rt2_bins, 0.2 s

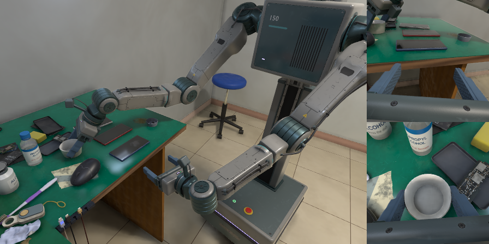R 841 -406 29, 60 -25 -76, -37 -93 1, 70. L 669 -134 21, -10 -98 -17, -99 10 0, 88. Camera 1037 292 533, -64 -57 -52, -69 72 5

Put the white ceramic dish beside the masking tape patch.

0 127 128 128 128 128 128 100 128 128 128 128 128 128 51
